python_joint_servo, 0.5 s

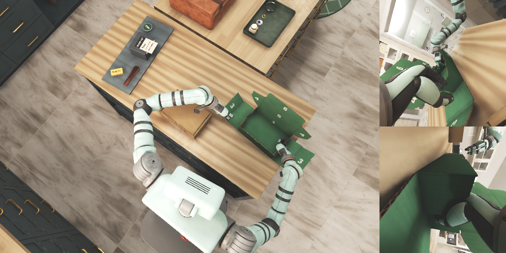R joints 27 26 -5 99 72 -64 -59, 586 -196 28, 73 -2 -68, 19 97 18, 0, tips 12 33 105, 22 42 105, 3 45 106. L joints 58 61 -46 102 121 -60 -37, 508 125 110, 26 -22 -94, 0 97 -23, 25, tips 13 -21 104, 17 -58 105, 3 -59 105. Torso joints 254. Base. Camera 76 -33 1444, 20 20 -96, 60 -80 -4
right.servo_j([0.463, 0.462, -0.088, 1.730, 1.258, -1.119, -1.034])
right.gripper.move(0.000)
right.move_thumb(0.012, 0.033, 0.105)
right.move_index(0.022, 0.042, 0.105)
right.move_middle(0.003, 0.045, 0.106)
left.servo_j([1.015, 1.057, -0.799, 1.779, 2.103, -1.043, -0.643])
left.gripper.move(0.025)
left.move_thumb(0.013, -0.021, 0.104)
left.move_index(0.017, -0.058, 0.105)
left.move_middle(0.003, -0.059, 0.105)
torso.move(0.254)
base.move(0.000, 0.000, 0.000)

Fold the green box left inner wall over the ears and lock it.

right.servo_j([0.448, 0.449, -0.086, 1.718, 1.251, -1.082, -1.091])
right.move_thumb(0.015, 0.052, 0.097)
right.move_index(0.016, 0.029, 0.100)
right.move_middle(0.004, 0.038, 0.102)
left.servo_j([1.056, 0.751, -0.591, 0.952, 2.593, -1.528, -1.121])
left.gripper.move(0.024)
left.move_thumb(0.013, -0.022, 0.105)
left.move_index(0.017, -0.057, 0.105)
left.move_middle(0.003, -0.058, 0.106)
